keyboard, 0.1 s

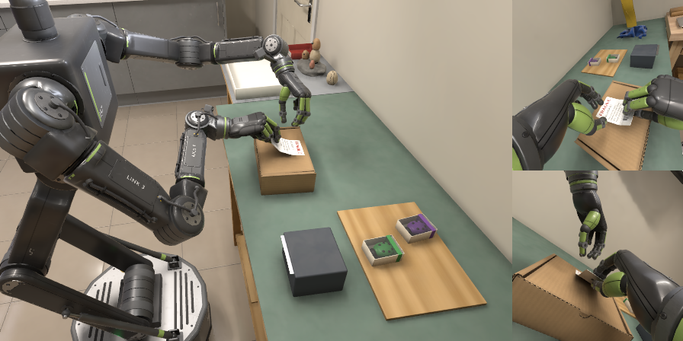R 46 568 826, 68 73 7, 73 -68 10, 0, tips 14 43 124, 23 55 125, 6 54 125, -10 43 56, -22 42 51. L 98 535 875, -17 91 -38, -79 11 60, 24, tips 15 -27 124, 24 -66 125, 6 -66 126, -10 -40 66, -21 -39 59. Base. Camera 1516, 0 64 77, 100 0 0

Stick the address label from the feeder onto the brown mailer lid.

R> a1 f2 L> f5 s10 e1
